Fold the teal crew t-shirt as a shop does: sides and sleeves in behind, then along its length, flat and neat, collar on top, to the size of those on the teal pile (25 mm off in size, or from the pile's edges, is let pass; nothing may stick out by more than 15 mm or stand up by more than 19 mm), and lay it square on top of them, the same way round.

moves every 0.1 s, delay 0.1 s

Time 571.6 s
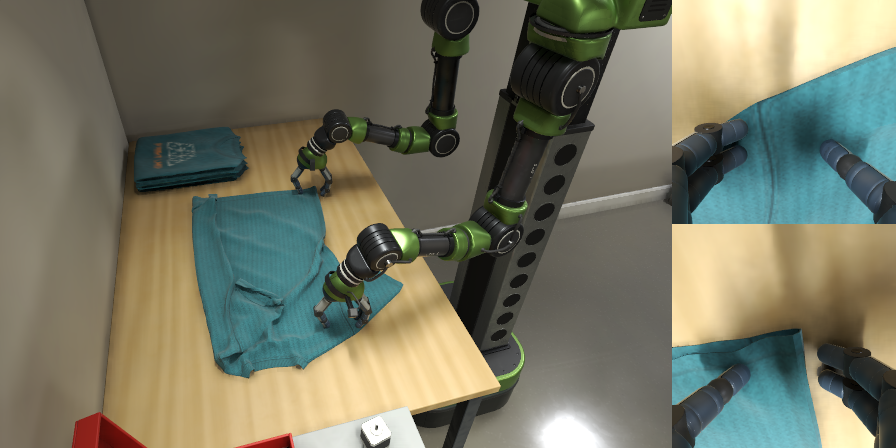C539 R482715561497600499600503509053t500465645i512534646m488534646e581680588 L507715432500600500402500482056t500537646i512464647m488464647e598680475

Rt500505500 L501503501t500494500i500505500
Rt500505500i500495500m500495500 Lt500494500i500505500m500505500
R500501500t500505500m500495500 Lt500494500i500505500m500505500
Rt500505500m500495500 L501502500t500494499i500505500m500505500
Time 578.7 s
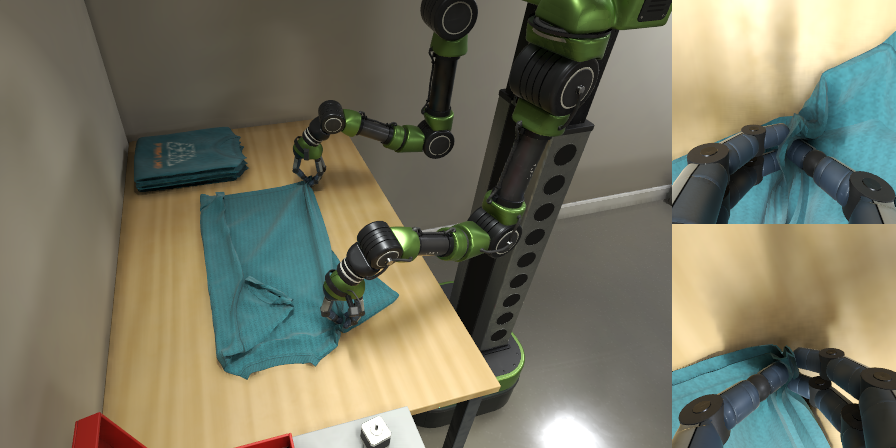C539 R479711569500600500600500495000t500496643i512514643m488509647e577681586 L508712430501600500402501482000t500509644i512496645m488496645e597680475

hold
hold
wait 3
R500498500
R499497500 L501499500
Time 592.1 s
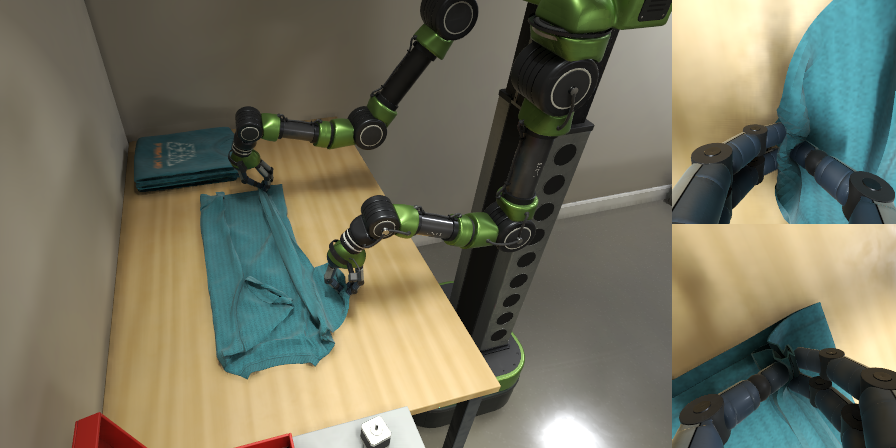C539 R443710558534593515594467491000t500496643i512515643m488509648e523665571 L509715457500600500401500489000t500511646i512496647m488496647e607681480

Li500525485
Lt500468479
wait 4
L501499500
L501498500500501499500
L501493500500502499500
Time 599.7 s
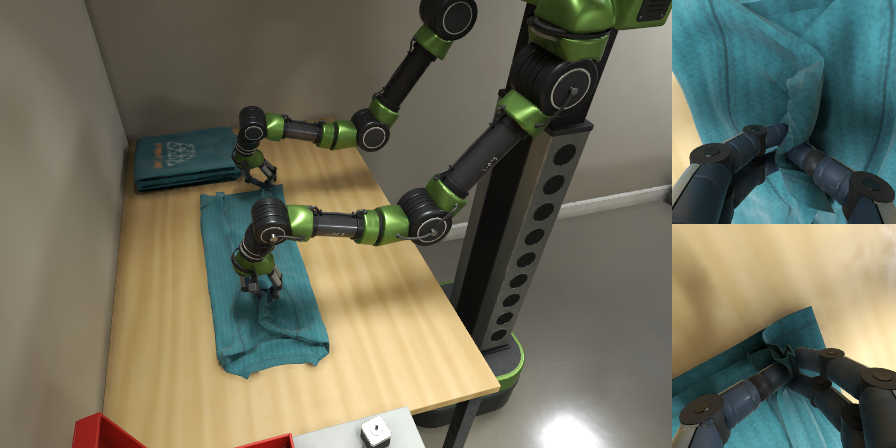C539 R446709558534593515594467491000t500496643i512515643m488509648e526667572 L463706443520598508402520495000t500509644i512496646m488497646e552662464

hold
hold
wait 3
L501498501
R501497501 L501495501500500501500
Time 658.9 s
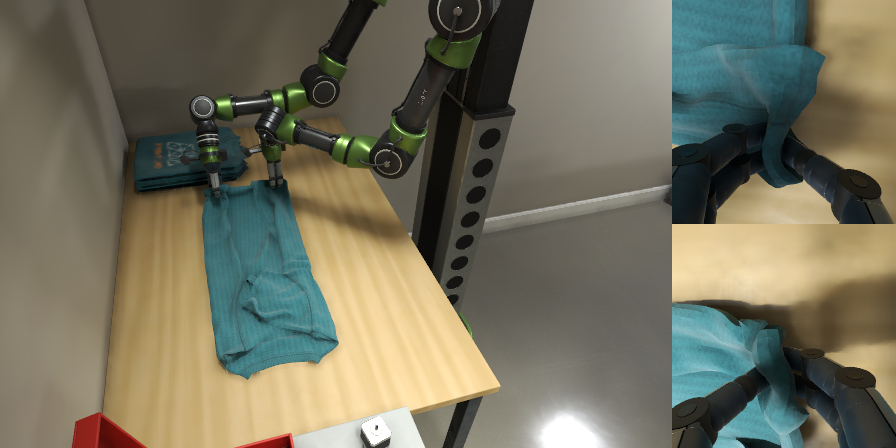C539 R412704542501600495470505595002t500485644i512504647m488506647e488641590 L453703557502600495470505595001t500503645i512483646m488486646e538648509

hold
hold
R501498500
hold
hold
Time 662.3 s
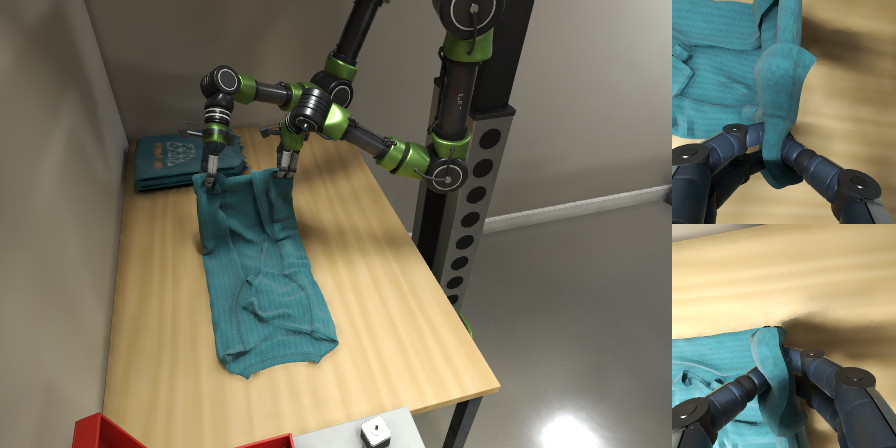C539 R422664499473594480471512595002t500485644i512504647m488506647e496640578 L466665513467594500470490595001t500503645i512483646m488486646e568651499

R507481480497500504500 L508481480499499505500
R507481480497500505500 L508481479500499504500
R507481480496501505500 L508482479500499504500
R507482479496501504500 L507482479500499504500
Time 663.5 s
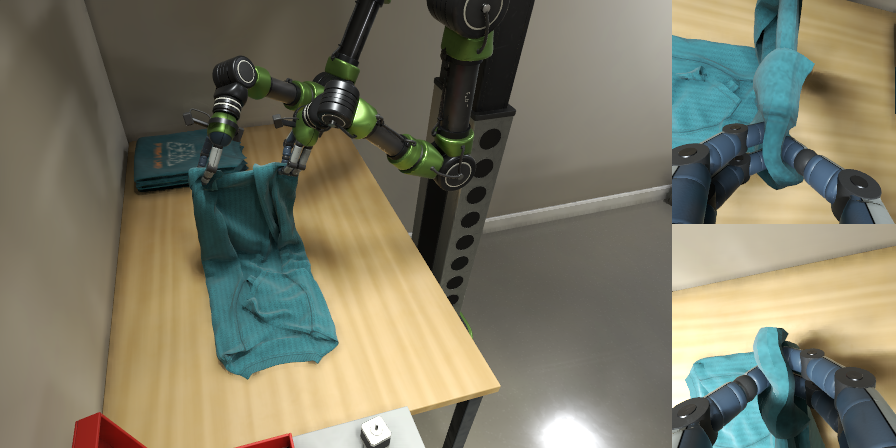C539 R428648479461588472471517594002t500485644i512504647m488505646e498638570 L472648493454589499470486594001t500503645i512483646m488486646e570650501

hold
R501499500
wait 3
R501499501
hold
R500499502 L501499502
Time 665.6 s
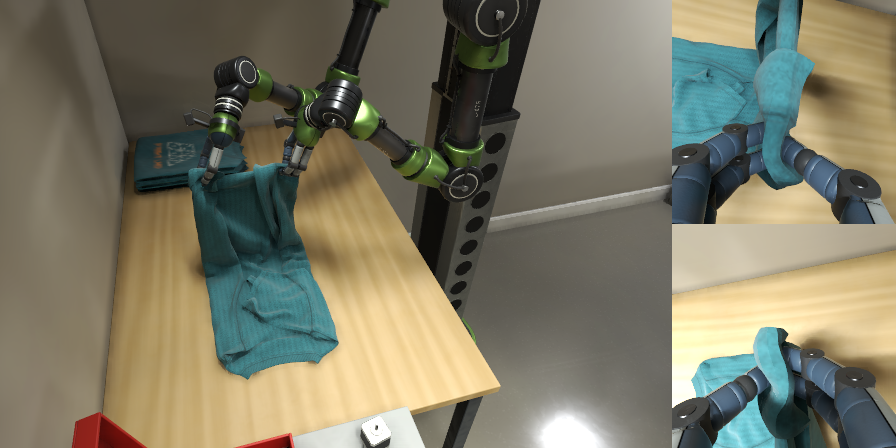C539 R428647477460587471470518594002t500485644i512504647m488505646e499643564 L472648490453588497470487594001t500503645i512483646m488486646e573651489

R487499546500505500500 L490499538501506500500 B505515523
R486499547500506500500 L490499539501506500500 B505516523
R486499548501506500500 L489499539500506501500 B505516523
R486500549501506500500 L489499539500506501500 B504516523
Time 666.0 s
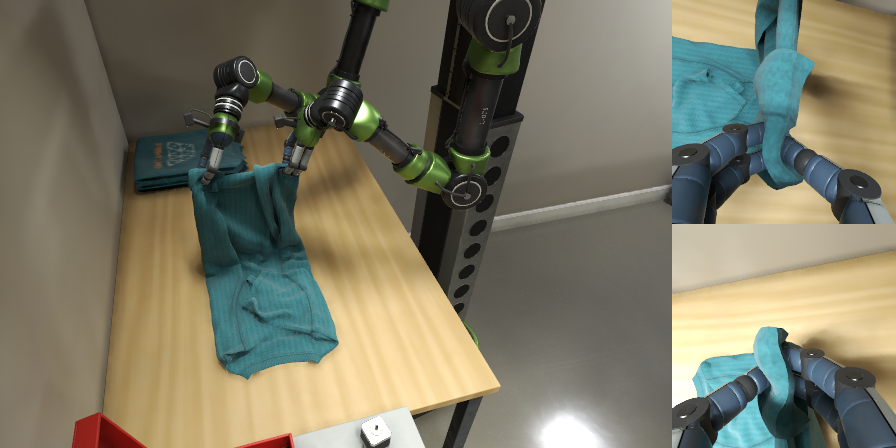C539 R428647477461587470470518593002t500485644i512504647m488505646e501645560 L472648490454589498469486594001t500503645i512483646m488486646e574651482

R487499549500506501500 L490499540500506500500 B504516524
R487499549500506501500 L490499540501506500500 B505516523
R487499547500506500500 L490499539501506500500 B505516523
R486500545501506500500 L489500537501506501500 B504515522
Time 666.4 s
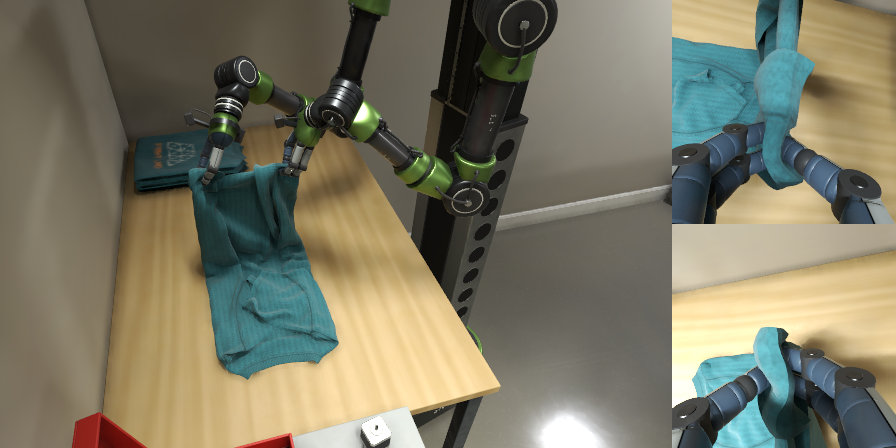C539 R429647477460587470470518594002t500485644i512504647m488505646e503647555 L472647490453588497469487594001t500503645i512483646m488486646e574651476

R486500544501505500500 L490499536500505501500 B504515521
R488499543500505501500 L491499535500505501500 B504514520
R489499541500505500500 L492499533500505500500 B504513519
R490500538500505500500 L492500530500505500500 B504512518
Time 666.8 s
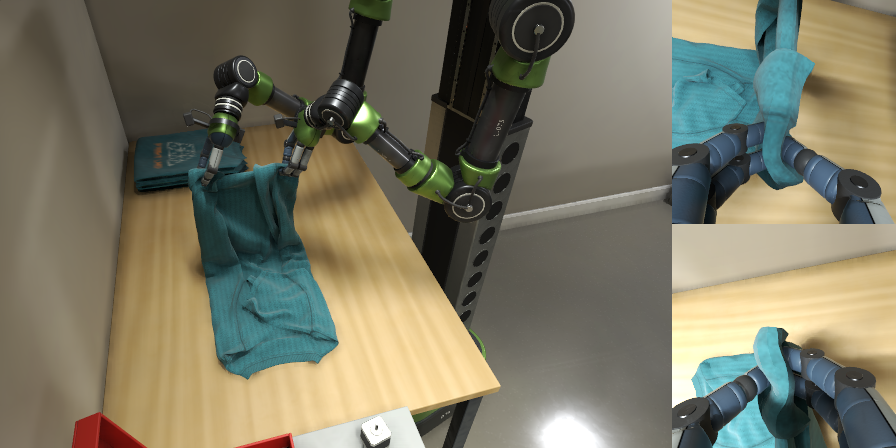C539 R428647477460587470470518594002t500485644i512504647m488505646e507649549 L472648490453588498470487594001t500503645i512483646m488486646e575650470

R490500535500504500500 L492499528501504500500 B503511517
R490500531500504500500 L493499526501504500500 B503510515
R492499527501503500500 L495498523 B503509513
R493499523501503501500 L496499520500503500500 B502508511
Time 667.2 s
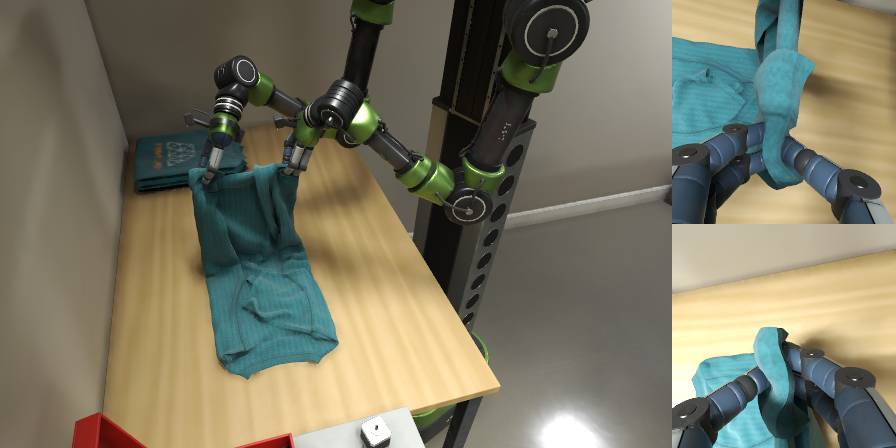C539 R428647477461587470470519594002t500485644i512504647m488505646e508649545 L472647491453588498470486594001t500503645i512483646m488486646e574649467

R495499519 L496500516 B502506509
R497499516500502501500 L497499513500502501500 B502505507
R497499512500502500500 L499499510 B501503505
R498500507 L500499506
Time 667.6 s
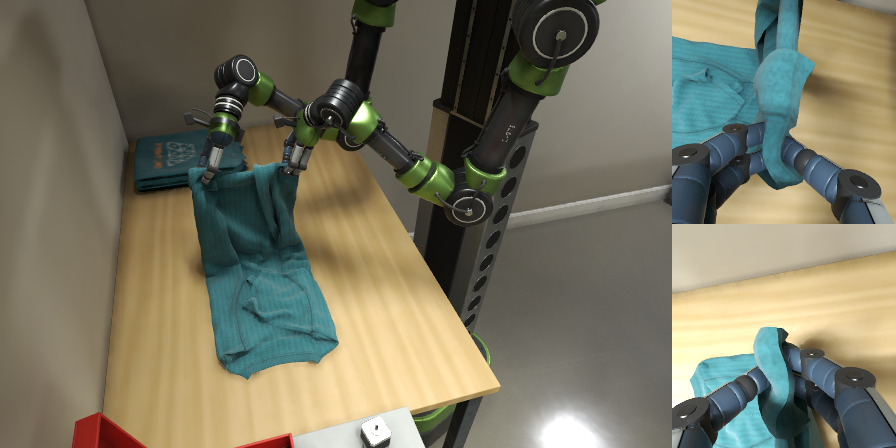C539 R428647478460587471470518594002t500485644i512504647m488505646e509650543 L472648491453588498470486594001t500503645i512483646m488486646e574649466

L501499503
hold
hold
hold
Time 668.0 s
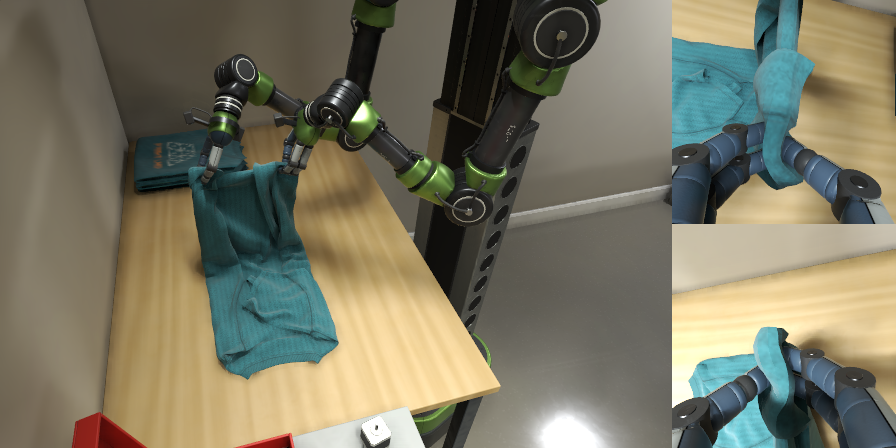C539 R428647479460587471471518594002t500485644i512504647m488505646e509650543 L472648492453588498470486594001t500503645i512483646m488486646e575649466

hold
hold
R502499499500500500500 L502500499
R503500497 L503500497
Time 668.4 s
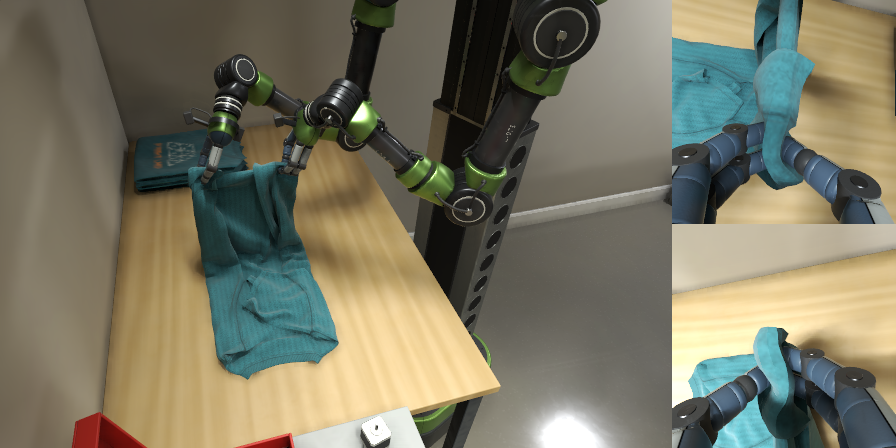C539 R428647479460587471471518594002t500485644i512504647m488505646e509650543 L472648492453588498470486594001t500503645i512483646m488486646e575649466

R504501492501500499500 L504501492501500499500
R505503487503500498500 L505502488501500498500
R506504482504499498500 L506504483501501497500
R507506479504499498500 L508506479502501497500
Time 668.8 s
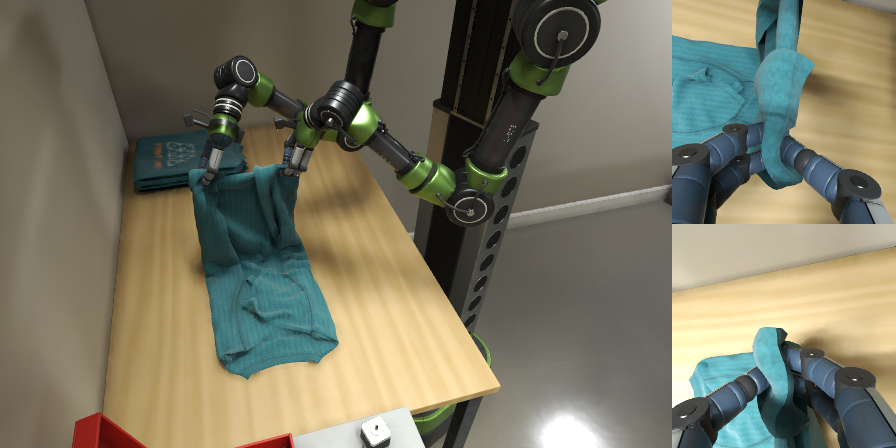C539 R429648476462589473471516594002t500485644i512504647m488505646e508649541 L473648489454589499470486594001t500503645i512483646m488486646e575649465

R509507476505499497500 L509508476502501496500
R509509475505499497500 L509509475502501496500
R509510474506499496500 L509511475502501495500
R509512474506499496500 L509512475502500495500
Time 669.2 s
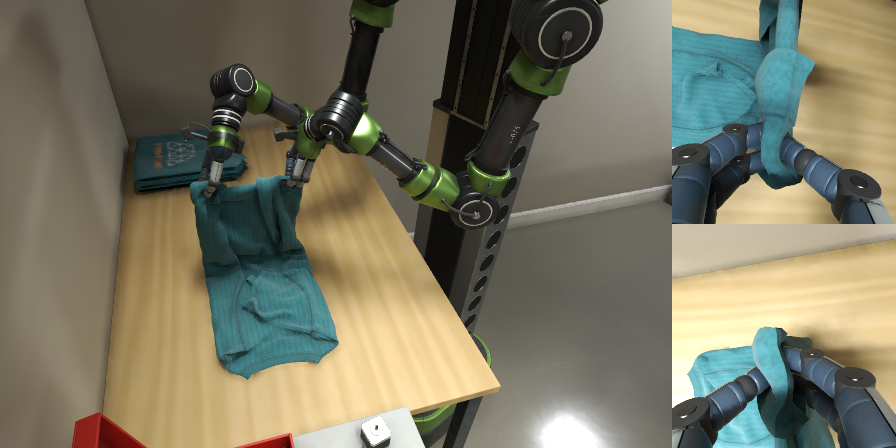C539 R431651467466591478470511595002t500485644i512504647m488505646e505648537 L475652481459591502470485594001t500503645i512483646m488486646e577649463

R509513475506499496500 L509513476502500495500
R508514477505500497500 L509514477502501496500
R508515478505500497500 L508515478502501496500
R508516478505500496500 L508517479502501496500
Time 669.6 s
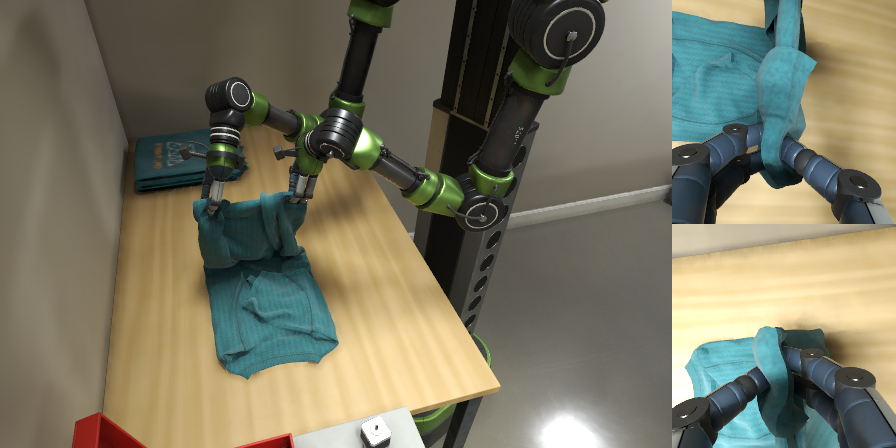C539 R434656459470594485470506595002t500485644i512504647m488505647e503647532 L478657472464593505470484594001t500503645i512483646m488486646e579650462

R507518479505500496500 L507518479502501496500
R507520479505500496500t500531482 L507520480502501496500
R507521480505500497500 L507521480501500496500
R507521480505500497500 L507522481501500495500
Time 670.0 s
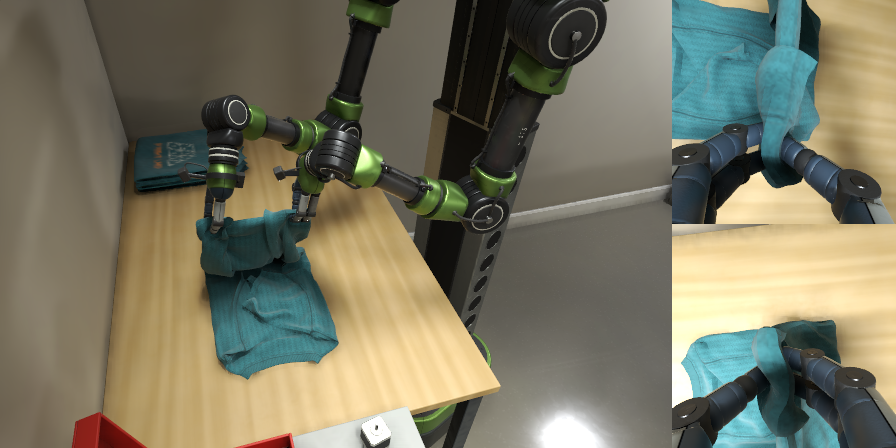C539 R436662452474596491470501596002t500485644i512504647m488506647e501646528 L480662465468595507471483594001t500503645i512483646m488486646e580650461

R507521481505500497500 L507522481501500495500
R506521481505500496500 L507522481502501496500
R506522481505500496500 L507522482502501496500
R506522480505500496500 L507522482502501496500
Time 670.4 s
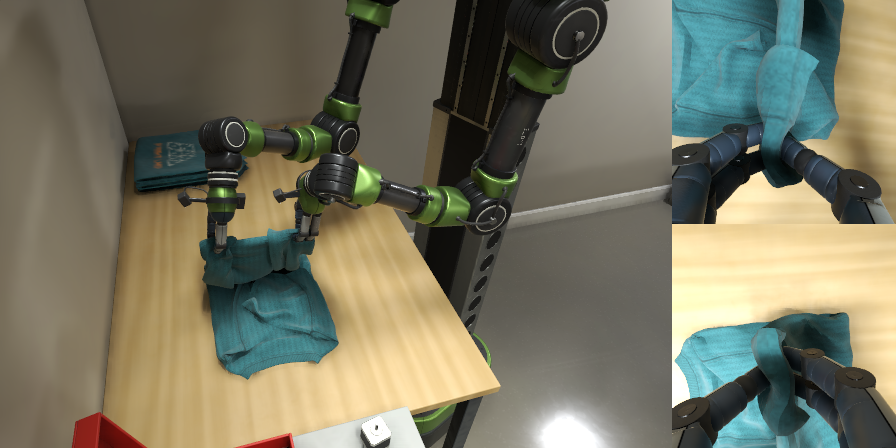C539 R439671444479598498471495595002t500486644i512504647m488506647e499644522 L483672458474596510470483594001t500503645i512483646m488486646e580650460

R507522481505500496500 L506521482502501495500
R506521481505500497500 L506521482501501495500
R507521482505500497500 L506521481501501495500
R506521482504500496500 L506522482501501495500
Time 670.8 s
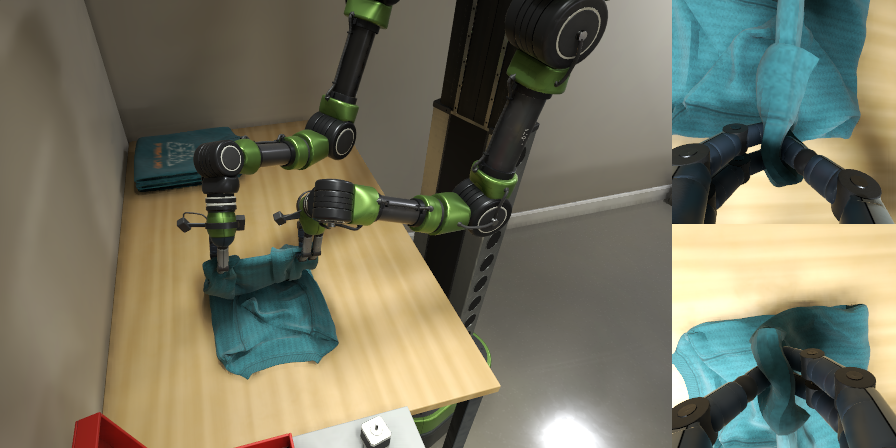C539 R441680437484599505470490595002t500486644i512504647m488506647e497641517 L485680451480597512471482594001t500503645i512483646m488486646e579650458

R506522482504500496500 L506522482501501495500
R506522482504501496500 L507523483501501495500
R506522483504501497500 L506523483501500496500
R506522483503500498500 L506523484501500497500
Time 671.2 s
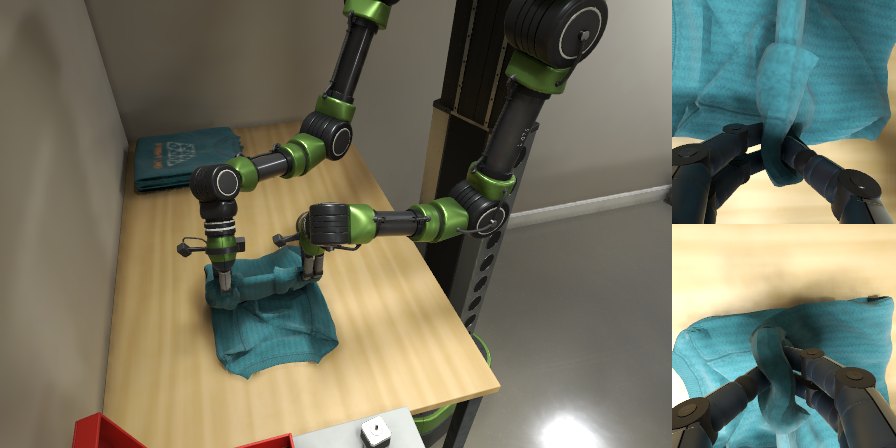C539 R443687432488599510470487595002t500486644i512504647m488506647e495639512 L486687445485598514471483594001t500503645i512483646m488486646e578649457

R505521485502500499500 L506522485501500497500
R505520487502500499500 L505520487501501497500
R504517489 L504517489
R504514491501500499500 L504514492500500498500
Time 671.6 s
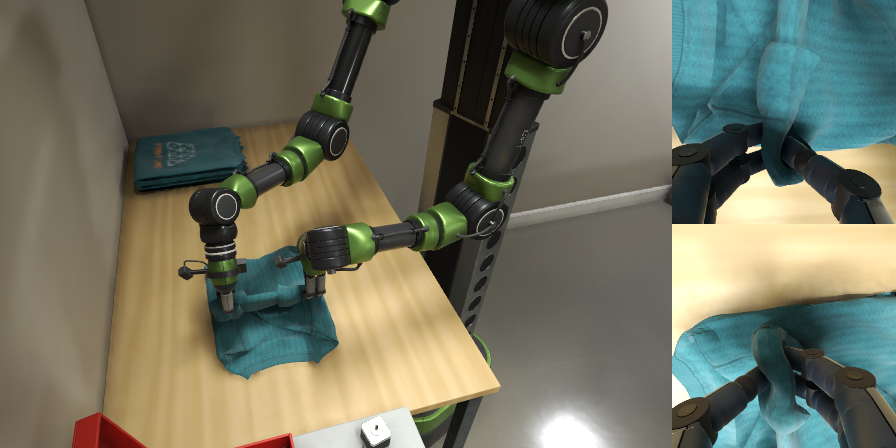C539 R444695426491599514470484594002t500486644i512504647m488506647e493635506 L488695440489598515470482594001t500503645i512483646m488486646e576649455

R502509494 L503510494
R502506497 L502506497500500499500
hold
hold
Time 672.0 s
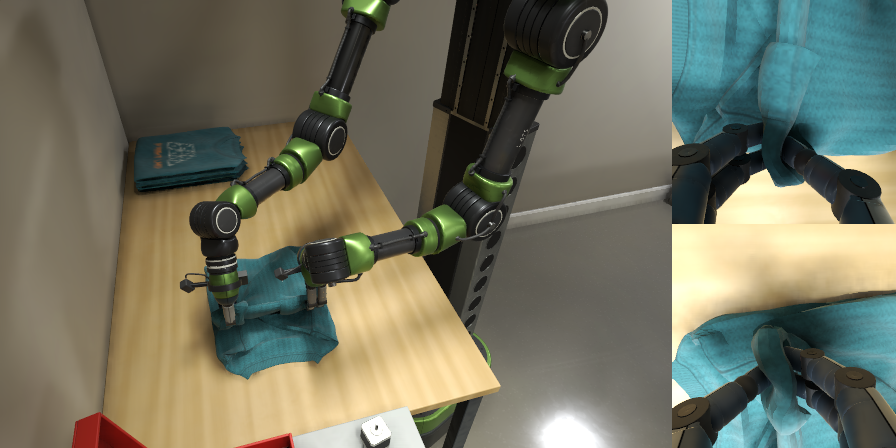C539 R445699423492598515470483594002t500486644i512504647m488506647e493633503 L489699437491598516470482594001t500503645i512483646m488486646e575649454

hold
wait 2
R500500500 L501500500
R501501499 L502501500
R501502498501500500500 L503502499
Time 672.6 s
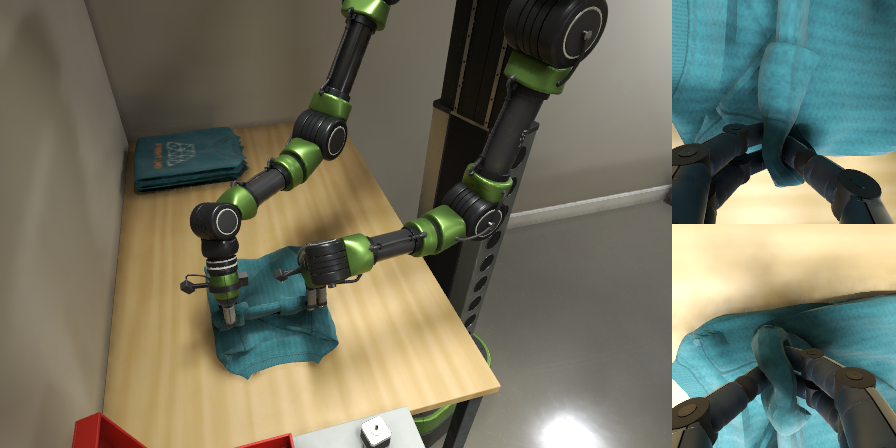C539 R445700423492599515470483594002t500486644i512504647m488506647e492633503 L489700437491598516470482594001t500503645i512483646m488486646e575648454

R502504498 L504504498500500499500
R502506497501501499500 L504505497
R503508496 L504506496500500498500
R503508495500500498500 L505507496
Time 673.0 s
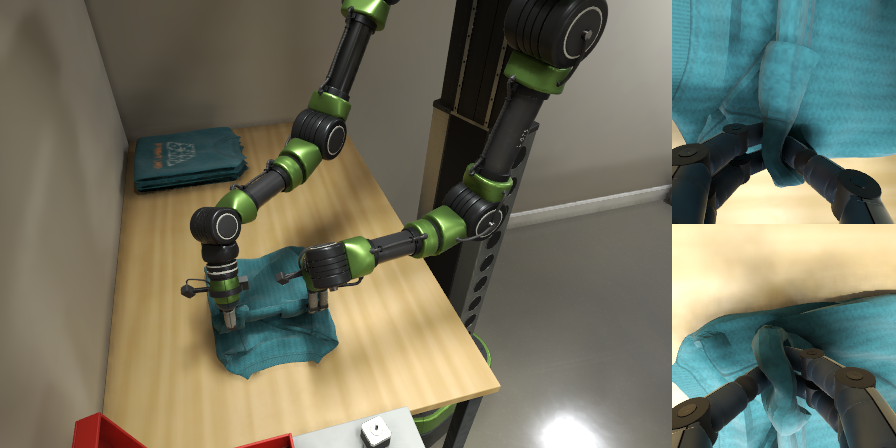C539 R446702422493598516471482594002t500486644i512504647m488506647e492631501 L490701436492598516470483594001t500503645i512483646m488486646e575648453

R502508495 L505507495501501498500
R502507496500500499500 L505506496
R502506497 L504505497
R502504498 L503504498
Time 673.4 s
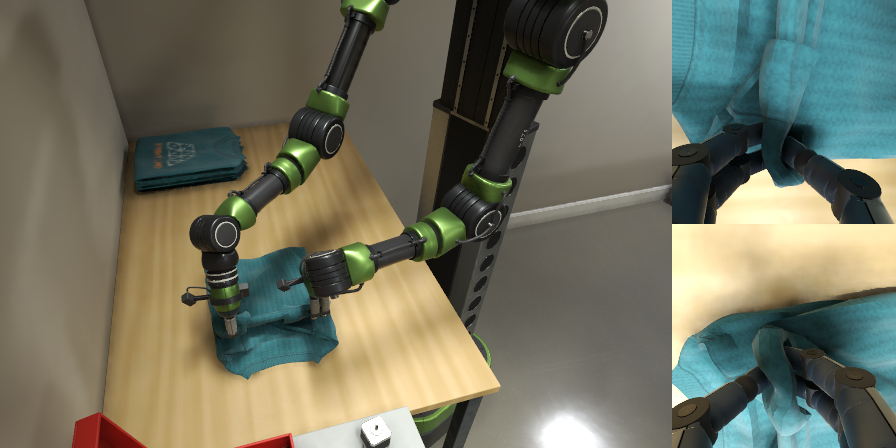C539 R447705420494598517470482594002t500486644i512504647m488506647e491629499 L491704434494598517471482594001t500503645i512483646m488486646e574648453

R501502499500500499500 L502503499
R501501500
hold
hold
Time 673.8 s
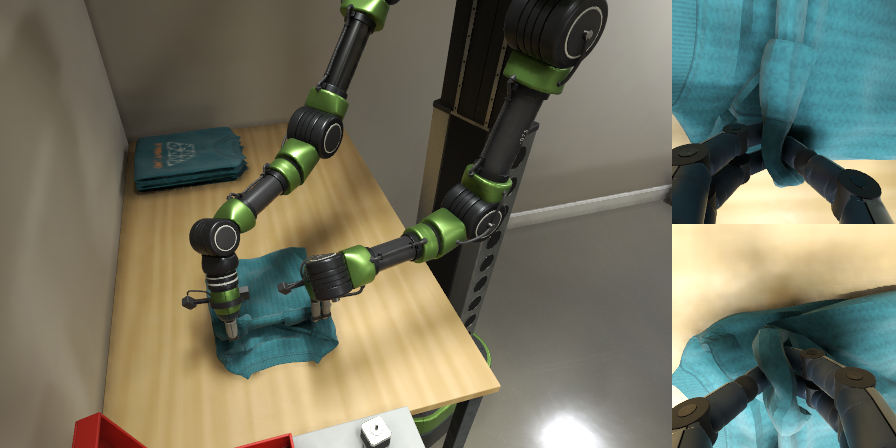C539 R447706419495598517470482594002t500486644i512504647m488506647e490629498 L492705433494598517471482594001t500503645i512483646m488486646e574648453

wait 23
Rt500525486i500479487m500480488
R500499501499500500500t500508496i500499496m500499496
Rt500490501i500519500m500517500
R500499501498500500500t500485502i500523500m500521500
R501499501497500500500t500482502i500523500m500522500
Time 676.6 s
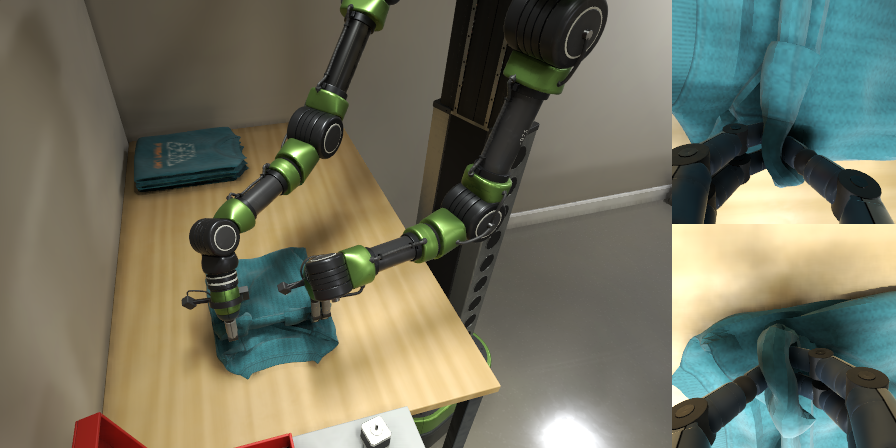C539 R447706419495599516470484594021t500479645i512517647m488518646e490629498 L492705433494598517471482594001t500503645i512483646m488486646e574648453

R501499502497500499500t500490501i500512500m500511500
R501499501497500499500t500497500i500504500m500503500
R500499501497500499500t500501500
R501499501496500499500i500499500
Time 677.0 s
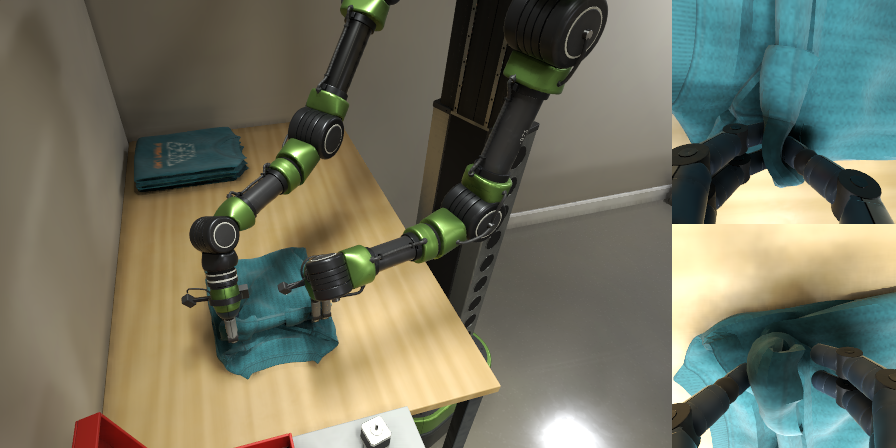C539 R447706419496599512470487595042t500470645i512529647m488529646e490630500 L492705433494598517471482594001t500503645i512483646m488486646e574648453

R501499502496501499500
R501499502496500499500
R500498502496500499500
R500495501496500500500
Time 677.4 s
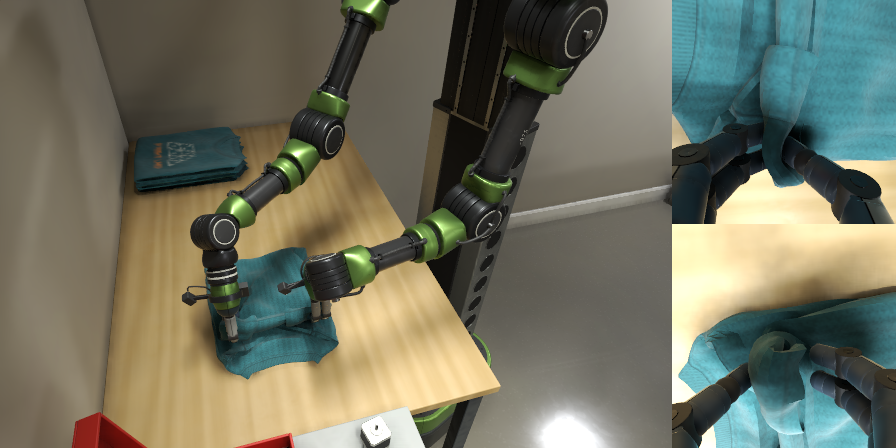C539 R447706419497600507470492595040t500471645i512528647m488528646e491632503 L492705433494598517471482594001t500503645i512483646m488486646e574648453

R501490502497500500500
R502485503497500501500
R501481503496500501500
R501481504496500501500
